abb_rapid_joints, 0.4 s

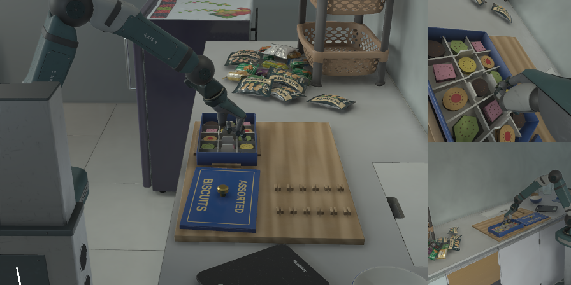R joints 67 16 113 23 0, 272 -463 53, -6 14 -99, 38 -91 -15, 0, tips 33 78 95, 28 106 124, 5 41 64. Torso joints 535. Base. Camera -1228 -470 783, 90 3 -44, 2 -100 -1
MoveAbsJ [67.1,15.9,113.0,22.8,0.1], vmax, fine, tool0;
g_MoveTo 0.0;
Set_thumb [32.9,77.9,94.8];
Set_index [28.1,106.4,124.0];
Set_middle [5.3,40.7,63.5];
Set_torso [535.1];
Set_base [0.0,0.0,0.0];

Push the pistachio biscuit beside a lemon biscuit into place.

MoveAbsJ [66.8,15.9,112.9,23.3,-0.1], vmax, fine, tool0;
Set_thumb [32.9,77.8,94.8];
Set_index [29.2,111.5,119.2];
Set_middle [5.3,40.7,63.4];
